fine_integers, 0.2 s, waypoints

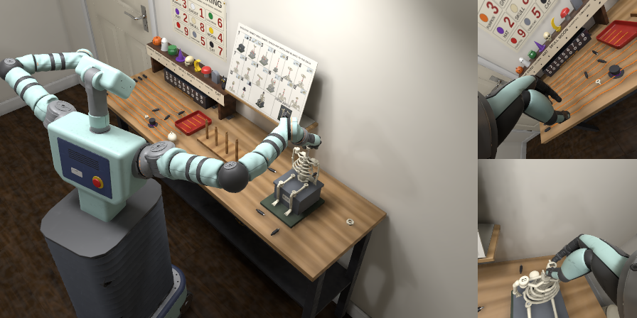R 455 -607 277, 37 23 -90, 50 -87 -2, 5, tips 12 26 105, 13 51 106, 6 37 57. L 487 374 191, 0 0 -100, -98 18 0, 12, tips 12 -22 105, 13 -57 105, 6 -36 63. Base. Camera -793 -1002 1409, 64 35 -68, 49 -87 1
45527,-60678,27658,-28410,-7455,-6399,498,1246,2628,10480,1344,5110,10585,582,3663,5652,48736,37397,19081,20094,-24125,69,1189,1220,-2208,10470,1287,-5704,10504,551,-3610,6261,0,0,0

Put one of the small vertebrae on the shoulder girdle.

45492,-60677,27213,-28412,-7450,-6392,0,1228,3185,10352,1413,4595,10440,581,3662,5663,48766,37429,19046,20193,-24047,-26,1135,1213,-2217,10470,1291,-5653,10595,547,-3636,6218,18,97,10
